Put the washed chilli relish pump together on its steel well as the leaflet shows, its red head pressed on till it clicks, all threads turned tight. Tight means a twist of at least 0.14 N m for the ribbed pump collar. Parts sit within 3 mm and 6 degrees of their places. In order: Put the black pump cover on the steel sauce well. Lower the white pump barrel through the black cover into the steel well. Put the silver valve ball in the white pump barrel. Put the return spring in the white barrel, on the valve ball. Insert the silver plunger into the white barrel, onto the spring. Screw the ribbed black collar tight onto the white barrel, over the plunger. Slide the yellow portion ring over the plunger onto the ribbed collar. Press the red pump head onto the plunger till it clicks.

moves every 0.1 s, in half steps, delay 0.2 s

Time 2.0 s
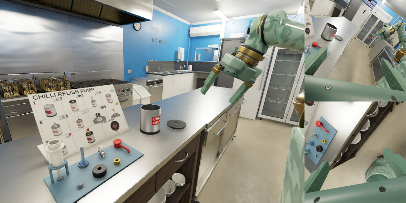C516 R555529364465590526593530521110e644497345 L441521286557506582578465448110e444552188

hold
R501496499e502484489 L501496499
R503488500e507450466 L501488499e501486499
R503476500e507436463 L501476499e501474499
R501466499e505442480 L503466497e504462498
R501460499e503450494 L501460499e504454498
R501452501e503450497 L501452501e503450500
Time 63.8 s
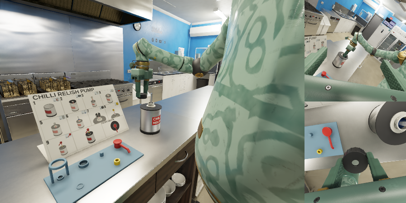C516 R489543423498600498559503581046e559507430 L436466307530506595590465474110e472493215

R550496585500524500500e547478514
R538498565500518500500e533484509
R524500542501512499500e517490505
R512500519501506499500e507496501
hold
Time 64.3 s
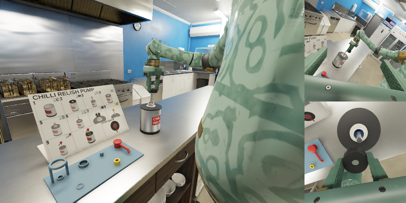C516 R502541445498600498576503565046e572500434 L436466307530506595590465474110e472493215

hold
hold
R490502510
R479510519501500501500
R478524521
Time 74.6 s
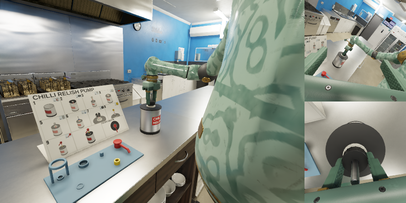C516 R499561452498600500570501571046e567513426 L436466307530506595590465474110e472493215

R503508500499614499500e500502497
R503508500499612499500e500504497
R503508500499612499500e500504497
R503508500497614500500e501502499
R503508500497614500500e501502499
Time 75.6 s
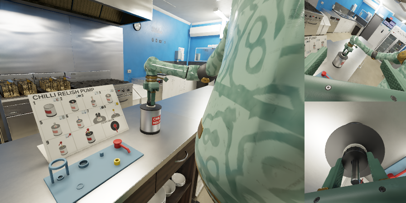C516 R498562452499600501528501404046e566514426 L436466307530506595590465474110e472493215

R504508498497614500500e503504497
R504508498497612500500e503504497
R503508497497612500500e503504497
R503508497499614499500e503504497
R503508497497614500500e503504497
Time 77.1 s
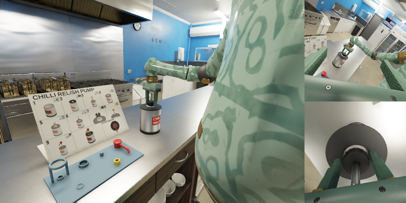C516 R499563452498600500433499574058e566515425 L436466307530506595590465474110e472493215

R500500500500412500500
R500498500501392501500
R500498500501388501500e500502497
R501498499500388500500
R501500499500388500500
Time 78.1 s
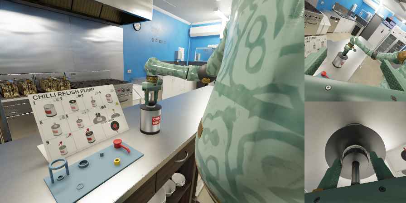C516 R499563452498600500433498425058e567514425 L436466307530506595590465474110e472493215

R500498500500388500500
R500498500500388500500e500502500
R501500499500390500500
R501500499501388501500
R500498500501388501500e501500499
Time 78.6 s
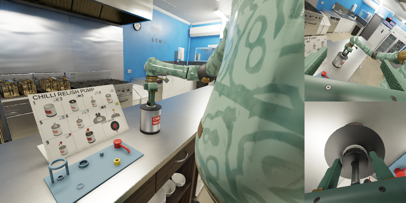C516 R499563452499600500531500405058e566514425 L436466307530506595590465474110e472493215

R500498500500388500500
R500498500500388500500
R503498500500390500500e501502499
R501500499501390501500
R500500500501390501500
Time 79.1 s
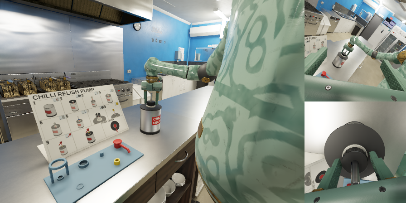C516 R499562452499600500598501479058e567513426 L436466307530506595590465474110e472493215

R500498500500388500500
R500498500500388500500e499502499
R501498499500388500500
R501498499501388501500
R501498501501396501500e501502499
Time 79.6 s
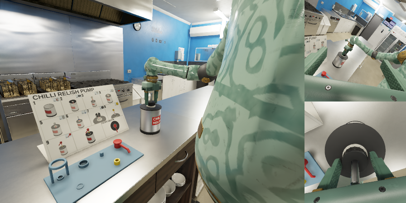C516 R499562452498600500568501573058e567514426 L436466307530506595590465474110e472493215

R500500500500436500500
R500500500500476500500
hold
R501498499500500500460
R501498499500500500460
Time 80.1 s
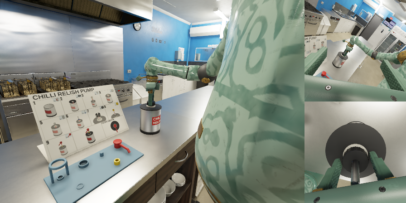C516 R499562452498600500514500599058e567514425 L436466307530506595590465474110e472493215

R500500500500500500460
R500500500500502500490
R501500499500502500490
R501504499500500500490
R500506500
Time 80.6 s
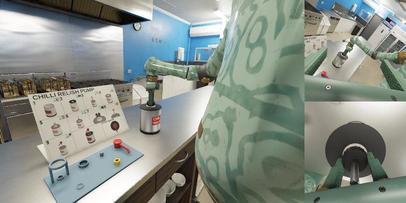C516 R499562452498600500515500599046e567514426 L436466307530506595590465474110e472493215

R501508499
hold
hold
hold
hold
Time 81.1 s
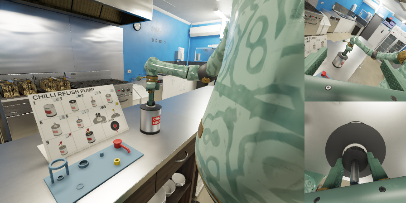C516 R499562452498600500515500599046e567514426 L436466307530506595590465474110e472493215

R500508500500546500500
R500508500500592500500
R500508500500610500500e500506494
R500508500500614500500e498508493
R500508500500614500500e500506494
R501508501499614499500e500504497
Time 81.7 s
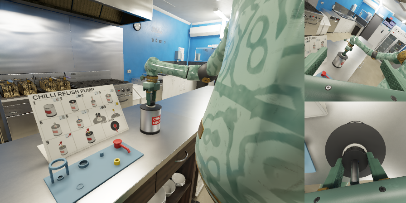C516 R499562452498600500563501578046e567514425 L437466307530506595590465474110e472493215

R501508501499612499500e500504497
R503508500499612499500e501504496
R503508500499614499500e501504496
R504508501499612499500e500504497
R504508501497614500500e500504497
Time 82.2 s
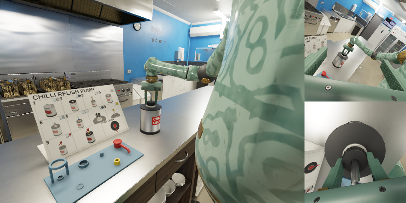C516 R498562452498600500599502485046e566514425 L436466307530506595590465474110e472493215

R503508500497614500500e501504496
R504508498499614499500e500504497
R504508498499612499500e500504497
R504508498497612500500e501504496
R504508498497612500500e501504496
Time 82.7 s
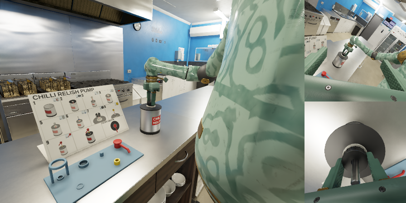C516 R498562452498600500546501411046e566515425 L436466307530506595590465474110e472493215

R504508496497612500500e501504496
R504508496499614499500e501504496
R504508496497614500500e501506496
R504508496497614500500e501506496
R503508494497612500500e501506496
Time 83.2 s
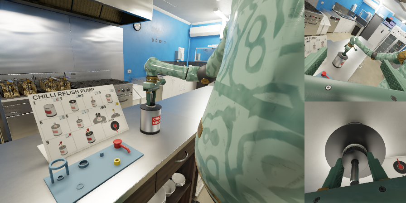C516 R499562453498600501439500421046e566515424 L436466307530506595590465474110e472493215

R503508494497614500500e500506494
R503508494497614500500e500506494
R503508494499612501500e501506496
R503508494500612500500e501506496
R500508494497606500512e500506494
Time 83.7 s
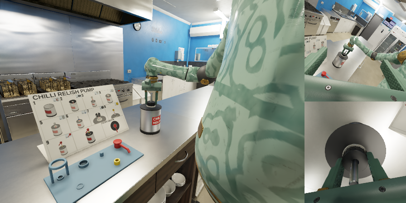C516 R499563453498600500401498514046e565516424 L436466307530506595590465474110e472493215

R500508494497568500500
R500506497500526500500
hold
R500494500
R501474501
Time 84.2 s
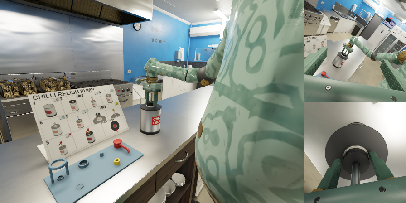C516 R499564452499600500434499575058e565517423 L436466307530506595590465474110e472493215

R501458501500492500500
R500468500500456500500
R500486500500416500500e499498501
R500498500500396500500e497506494
R500500500500392500470
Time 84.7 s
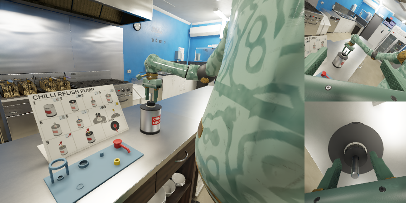C516 R499558452498600500424499565058e566514425 L436466307530506595590465474110e472493215

R501500499500394500500e500504497
R501500499501392501500
R501500499500392500500e498506496
R501498501500394500500
R500500500500394500500
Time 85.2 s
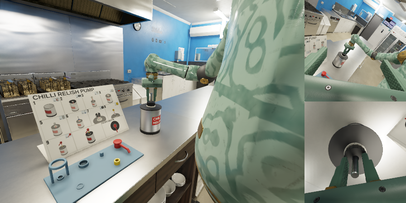C516 R499558452498600500404498472028e566515424 L436466307530506595590465474110e472493215

R500500500501392501500e498504496
R500498500500392500500
R501498499500392500500e496504496
R500500500501392501500
R500500500501392501500
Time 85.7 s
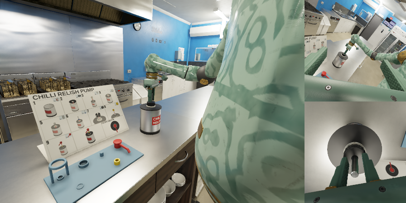C516 R499558452498600500471499404028e565516424 L436466307530506595590465474110e472493215

R501500499500392500500e497502497
R501500499500394500500
R500500500501394501500e498504496
R501498501501392501500
R501498499501394499500e497504497
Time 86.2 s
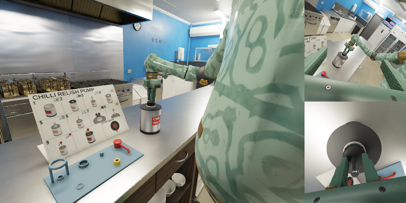C516 R499558452498600499565501424028e565516423 L436466307530506595590465474110e472493215

R501500499501394499500
R500500500501392501500
R501498501501392501500e500502497
R501498501500392500500
R500500500500394500500
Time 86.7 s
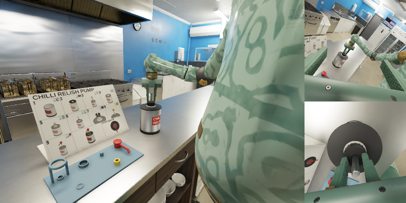C516 R499558452498600500599501514028e564517423 L436466307530506595590465474110e472493215

R500500500500394500500e498504496
R501502499500398500500
R501510499500436500500
R501518499500478500500
R500514500
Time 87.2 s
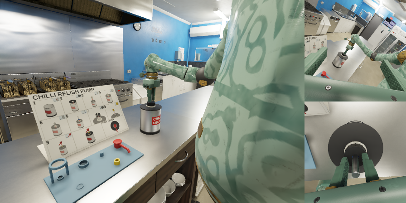C516 R499558452499600500543501590028e564517422 L436466307530506595590465474110e472493215

hold
hold
R500510500499500501500
hold
hold
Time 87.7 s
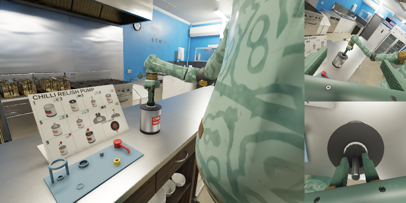C516 R499559452499600500534500594028e564518422 L437466307530506595590466474110e472493215

R500508500
R500506500500508500500
R500508500500548500500e498508493
R500508500499588501500e497508492
R500508500497610500500e498506493
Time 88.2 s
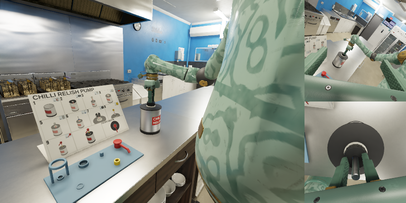C516 R499559452498600501539500592028e564518422 L436466307530506595590465474110e472493215

R501510499499614499500e498506496
R501510499500614500500e500506494
R501510499500612500500e501506493
R501512499497612500500e498508493
R501514499497614500500e498508493
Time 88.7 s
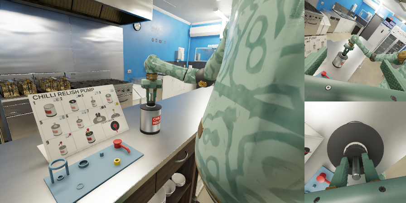C516 R499559452498600501598502518028e563519421 L436466307530506595590465474110e472493215

R503516497497614500500e500510492
R503516497500612500500e500510489
R503518497499614499500e500512489
R503520497497612500500e500512489
R504520496497612500500e501512487
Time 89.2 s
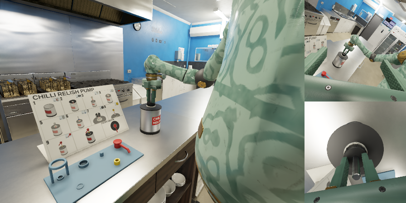C516 R499559453498600501565502424028e562520420 L436466307530506595590465474110e472493215

R503522494499612499500e499512486
R503524494499612499500e498514485
R503524494497612500500e497516483
R503524494497614500500e497516483
R501524493497614500500e495516482
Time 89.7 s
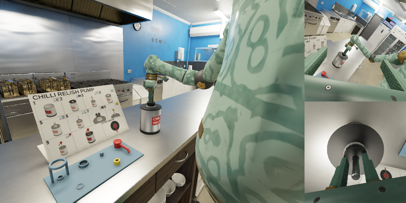C516 R499559453498600501469500405028e561521418 L437466307530506595590466474110e472493215

R501524493497614500500e495516482
R501524493496614499500e494516480
R501524493496614499500e491516481
R498524493497606500500e494516480
R498524493497568500500e498512485
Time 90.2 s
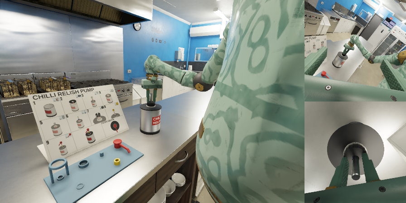C516 R499559453498600501402499478028e559523415 L437466307530506595590466474110e472493215

Re502510489
hold
hold
R500512494
R500500494499504501530
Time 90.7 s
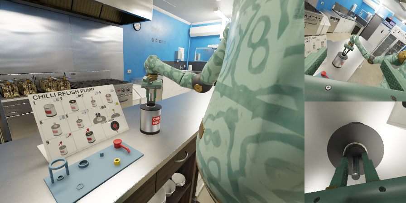C516 R499559453499600501401499517028e557524414 L437466307530506595590466474110e472493215

R498496493
R500492497499494501500
R501490499500456500500
R501492501500418500500e503494506
R501496501500400500500e502496504
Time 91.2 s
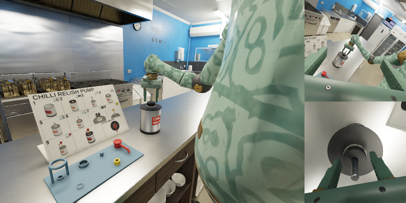C516 R499558452498600500401498512058e558524414 L436466307530506595590465474110e472493215

R500498500500396500500
R501496499500394500500
R501494499500394500500e503496503
R500496500501394501500
R500498500501394501500
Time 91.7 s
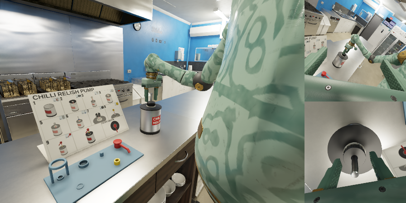C516 R499557452499600500431499427058e559523416 L436466307530506595590465474110e472493215

R500496500500396500500e502498504
R500496500500394500500
R500496500500396500500e500498500
R503496500500394500500e512488514
R503496500501394501500
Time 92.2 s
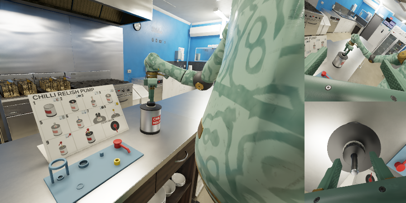C516 R499557452498600500523500403058e560522417 L436466307530506595590465474110e472493215

R501496501501394501500
R500496500500396500500
R500496500500394500500e496500499
R500496500500394500500
R501496499501396501500e497504497
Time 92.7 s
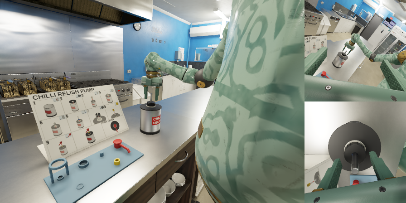C516 R499556452499600500594501465058e562519420 L436466307530506595590465474110e472493215

R501496499501394501500
R501494499500402500500
R507486493500440500500e519484518
R515480481500478500500e533480523
R521468462e549468532
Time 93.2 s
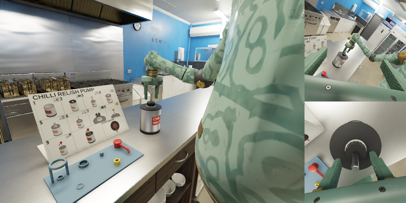C516 R499554452498600500584501554058e561520420 L436466307530506595590465474110e472493215

R521466443500500503500e553466531
R505486430503490508500e537498501
R482512423508480515500e516540465
R466530419511474518500e501562443
R457538417509474519500e495564432
